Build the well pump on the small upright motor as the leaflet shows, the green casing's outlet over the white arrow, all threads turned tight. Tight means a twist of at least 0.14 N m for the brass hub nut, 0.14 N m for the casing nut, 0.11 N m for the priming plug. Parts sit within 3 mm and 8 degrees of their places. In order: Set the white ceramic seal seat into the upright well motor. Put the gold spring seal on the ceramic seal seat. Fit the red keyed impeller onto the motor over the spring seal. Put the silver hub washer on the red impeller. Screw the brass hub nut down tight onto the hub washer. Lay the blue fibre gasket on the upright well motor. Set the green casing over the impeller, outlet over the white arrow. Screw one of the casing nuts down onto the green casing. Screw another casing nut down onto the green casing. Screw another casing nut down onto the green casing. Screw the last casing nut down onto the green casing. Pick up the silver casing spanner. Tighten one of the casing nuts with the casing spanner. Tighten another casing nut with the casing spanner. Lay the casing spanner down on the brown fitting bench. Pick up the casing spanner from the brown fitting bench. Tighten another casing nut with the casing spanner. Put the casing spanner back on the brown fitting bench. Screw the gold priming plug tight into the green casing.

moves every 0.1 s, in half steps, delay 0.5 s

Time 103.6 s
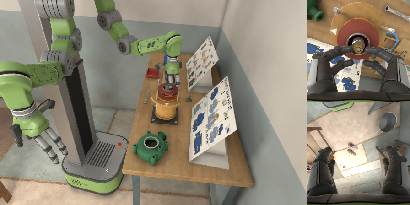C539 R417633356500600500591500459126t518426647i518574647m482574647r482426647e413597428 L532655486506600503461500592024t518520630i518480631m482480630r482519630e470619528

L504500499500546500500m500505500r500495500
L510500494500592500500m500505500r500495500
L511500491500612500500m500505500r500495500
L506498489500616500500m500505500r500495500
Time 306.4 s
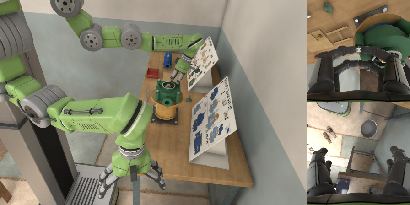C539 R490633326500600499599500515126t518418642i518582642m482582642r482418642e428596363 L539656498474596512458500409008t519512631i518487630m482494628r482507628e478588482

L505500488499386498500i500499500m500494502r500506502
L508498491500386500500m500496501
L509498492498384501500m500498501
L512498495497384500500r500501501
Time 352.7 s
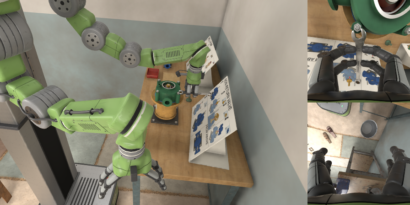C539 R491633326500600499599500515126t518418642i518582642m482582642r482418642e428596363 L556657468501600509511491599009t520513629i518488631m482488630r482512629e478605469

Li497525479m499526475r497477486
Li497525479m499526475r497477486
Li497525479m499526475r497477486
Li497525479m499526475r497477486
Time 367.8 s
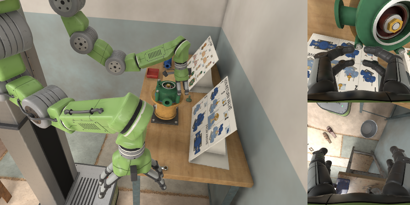C539 R490633326500600499599500515126t518418642i518582642m482582642r482418642e428596363 L545655469517599500500500600019t519518631i518483631m482483631r482517631e461617473

L496512495500530500500
L497504500502510499500t500496500i500503500m500503500r500497500
Lt500493500i500505500m500505500r500495500
Li500505500m500505500r500495500
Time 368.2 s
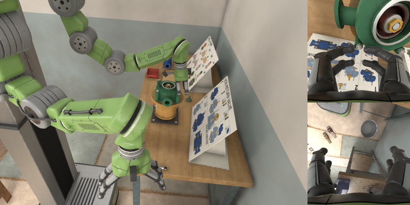C539 R490633326500600499599500515126t518418642i518582642m482582642r482418642e428596363 L545655468517598499503500600019t519518631i518483631m482483631r482517631e461617473

Li500500499m500505500r500495500
Lt500502500m500505500r500495500
Li500500499m500505500r500495500
Lm500505500r500495500
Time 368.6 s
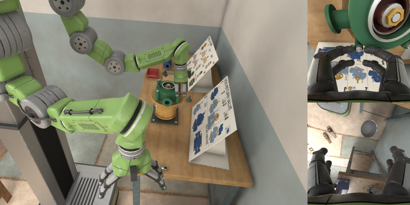C539 R490633326500600499599500515126t518418642i518582642m482582642r482418642e428596363 L545657468517598497521499598015t519516631i518484631m482484631r482516631e460618473

Lm500505500r500495500
Lt500494497i500509496m500508495r500491495
Lt500488494i500517491m500515489r500485489
Lt500483490i500522485m500522482r500478482
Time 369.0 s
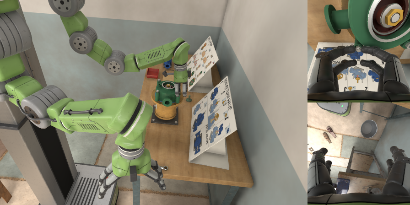C539 R490633326500600499599500515126t518418642i518582642m482582642r482418642e428596363 L545657468517598497521499598012t519513631i518485630m482490631r482510631e460618473

Li500521486
Lt500484490i500523485m500522484
Lt499483488i500526482m500524481r500476481
L497500500500504500500
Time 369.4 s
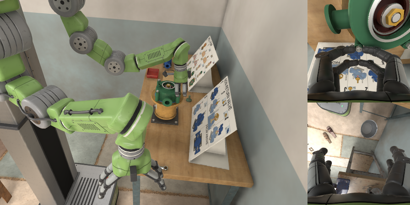C539 R490633326500600499599500515126t518418642i518582642m482582642r482418642e428596363 L545657467517598497521499598008t519512630i518488629m482494630r482506630e460618473

L496500495500528500500
L495500494498552501500i500526481
L493500492498562501500
L493500492499564498500
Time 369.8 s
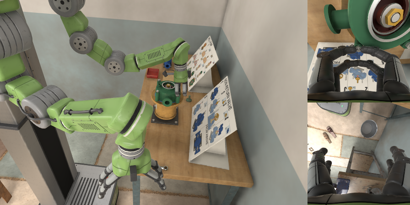C539 R490633326500600499599500515126t518418642i518582642m482582642r482418642e428596363 L545657468517598497521499598007t519511630i518487630m482495629r482505629e460618473

L492500494500566497500
L490502495500562500500
L492502497500538500500
L496502498500514500500
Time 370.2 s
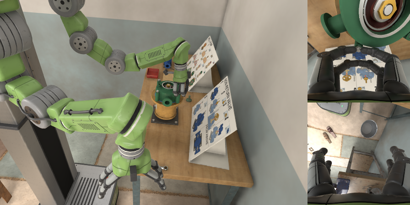C539 R490633326500600499599500515126t518418642i518582642m482582642r482418642e428596363 L544657466515599491550500586007t517511630i518488630m482495629r482505629e461617474

hold
hold
Lt501485490i499522485m500519486r500481486
Lt500495497i500508496m500507496r500493496
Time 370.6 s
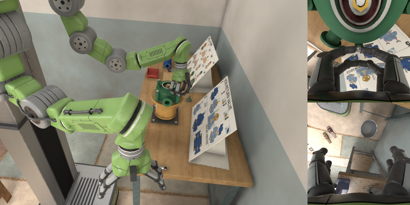C539 R490633326500600499599500515126t518418642i518582642m482582642r482418642e428596363 L543657465511598486580500560009t517512631i518487631m482495629r482505629e462615474

Lt500501500i500500501m500500501r500500501
Lt500502500i500499500m500499500r500501500
Lt500502500i500498500m500498499r500501499
Lt500503500i500497500m500498499r500502499
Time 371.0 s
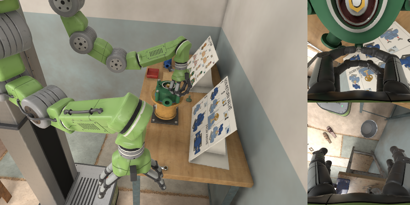C539 R490633326500600499599500515126t518418642i518582642m482582642r482418642e428596363 L543657465510599486581500559009t517512631i518487631m482495629r482505629e462615474

Lt500506501i500494500m500494500r500507500
Lt500507501i500494500m500491501r500509501
Lt501505500i500497500m500492501r500508501
Lt501499500i500501500
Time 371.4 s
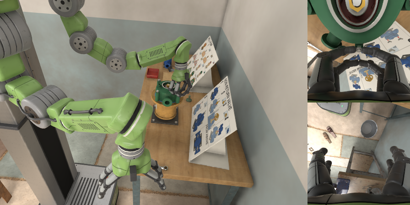C539 R490633326500600499599500515126t518418642i518582642m482582642r482418642e428596363 L543657465510599486581500558011t518514630i518486631m482493630r482507630e462615474

hold
Lt500497500m500499500r500501500
Lm500499500
hold
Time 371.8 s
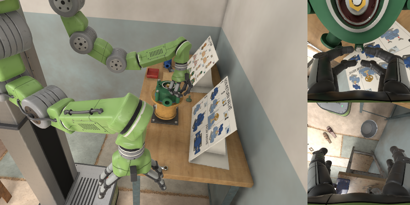C539 R490633326500600499599500515126t518418642i518582642m482582642r482418642e428596363 L543657465510599486581500559024t518521631i518481631m482485630r482515631e462615474

hold
L501494504500476500500
L504490505500450500500
L502492506500442500500
L502496506500446500500
L501504504500466500500
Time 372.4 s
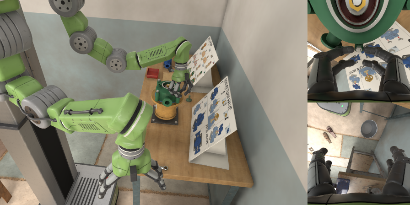C539 R490633326500600499599500515126t518418642i518582642m482582642r482418642e428596363 L543657465510599486581500559019t518517631i518482631m482483631r482517631e462615474

L500508503t500497500i500503500m500503500r500497500
Lt500495500i500505500m500505500r500495500
Li500505500m500505500r500495500
Lt500496500i500501500m500505500r500495500
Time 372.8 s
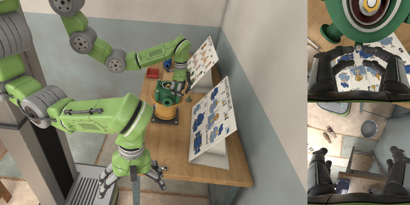C539 R490633326500600499599500515126t518418642i518582642m482582642r482418642e428596363 L544656466514599490556500583019t518517631i518482631m482483631r482517631e461617474

Lt500501499m500505500r500495500
Lm500505500r500495500
Li500501499m500505500r500495500
Lm500505500r500495500
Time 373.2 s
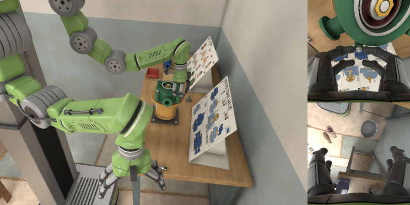C539 R490633326500600499599500515126t518418642i518582642m482582642r482418642e428596363 L545657466515599492548500588014t518514631i518484631m482486631r482514631e461617474

Lt500496498i500507496m500505497r500495496
Lt500488494i500517490m500514490r500486489
L498500501t500483489i500526482m500522481r500478481
Lt500484490i500527480m500523481r500477481
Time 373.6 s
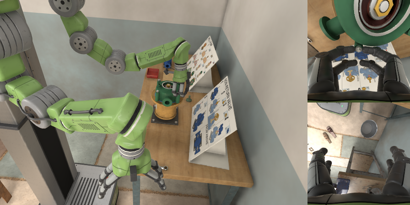C539 R490633326500600499599500515126t518418642i518582642m482582642r482418642e428596363 L544657466515599492548500588014t518515631i518484631m482491631r482508631e461617474

Lt500483489i500529479m500523482r500477482
hold
Lr500477482
L498500501
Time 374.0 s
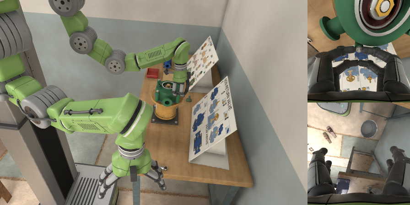C539 R490633325500600499599500515126t518418642i518582642m482582642r482418642e428596363 L544657466515599492548500588011t518512629i518485631m482495629r482505629e461617474

hold
Li500529478
Lm500522482r500478482
hold
Lm500521482r500479482
Lr500480482
Lm500520482
Lr500481482
Lm500519482
Lr500482483
Lm500518483r500482483
Lm500517484r500483484
hold
Lm500516485r500484485
hold
Lm500515486r500485486
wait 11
Li500529477
hold
hold
hold
hold
hold
Lt500484489
hold
hold
L498500501500504500500
L497500500500520500500m500517487r500484487
L496500498500534497500m500518487r500482487
L496500498500526497500i500530477m500519487
Lt501483489m500520487r500481487
